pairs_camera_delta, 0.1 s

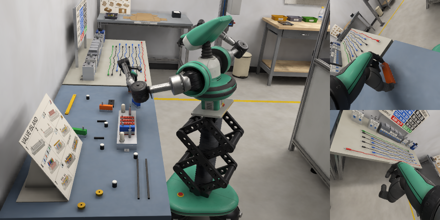R 140 -455 2500, -8 90 42, -90 -25 37, 12, tips 17 27 106, 17 66 108, 6 43 74, -10 40 66, -21 40 59. L -219 -156 2249, -7 89 44, -34 39 -85, 48, tips 15 -4 124, 15 -90 126, 6 -43 72, -10 -41 63, -21 -39 57. Base. Camera 897, 7 -90 -44

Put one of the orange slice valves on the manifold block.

R: position x=+0 y=+0 z=+0 grip=+1 thumb thumb_x=+0 thumb_y=+0 thumb_z=+0 index index_x=+0 index_y=+0 index_z=+0 middle middle_x=+0 middle_y=+0 middle_z=+0 ring ring_x=+0 ring_y=-1 ring_z=+0 little little_x=+0 little_y=+0 little_z=+0 | L: position x=+0 y=-7 z=-3 grip=-15 thumb thumb_x=+1 thumb_y=-19 thumb_z=-1 index index_x=+1 index_y=+17 index_z=+0 middle middle_x=+0 middle_y=+0 middle_z=-3 ring ring_x=+0 ring_y=+0 ring_z=-3 little little_x=+1 little_y=+0 little_z=-2 | base forward=+0 left=+0 turn_left=+0.0
